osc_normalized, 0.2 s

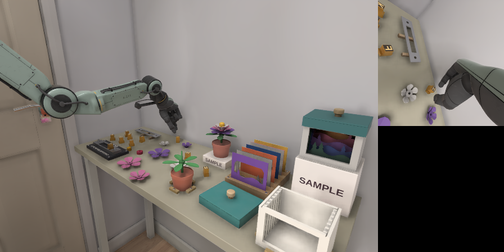R 721 -363 79, 7 -36 -93, 98 20 -1, 12, tips 19 35 148, 20 78 150, 8 52 89, -13 48 80. Base. Camera -236 -774 419, 90 32 -30, 33 -94 -1

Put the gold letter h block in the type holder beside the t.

[0.064, -0.074, -0.027, -0.036, -0.007, -0.080, 0.80, 0.000, 0.000, 0.000, 0.000, 0.000, 0.000, 0.000, 0.000, 0.000, 0.000, 0.000, 0.000, 0.000, 0.000, 0.000]
